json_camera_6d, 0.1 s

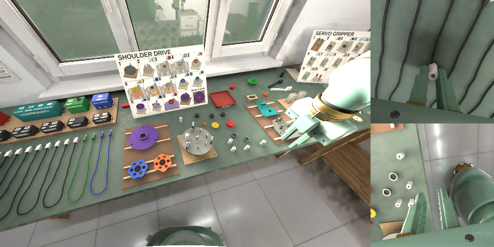R 316 52 373, 0 63 77, 34 73 -60, 20. L -748 214 430, 0 63 78, 94 -27 22, 13. Base. Head 0 51. Camera 495, 0 -63 -78
{"right": {"position": [0.316, 0.052, 0.373], "rotation": [0.941, -0.260, 0.216, 0.338, 0.728, -0.597], "gripper": 0.020}, "left": {"position": [-0.748, 0.214, 0.430], "rotation": [-0.353, -0.730, 0.585, 0.935, -0.275, 0.222], "gripper": 0.013}, "base": [0.000, 0.000, 0.000], "head": [0.000, 0.891]}

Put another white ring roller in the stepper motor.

{"right": {"position": [0.317, 0.052, 0.373], "rotation": [0.941, -0.261, 0.215, 0.338, 0.728, -0.597], "gripper": 0.020}, "left": {"position": [-0.748, 0.215, 0.430], "rotation": [-0.354, -0.729, 0.586, 0.935, -0.275, 0.222], "gripper": 0.011}, "base": [0.000, 0.000, 0.000], "head": [0.000, 0.891]}
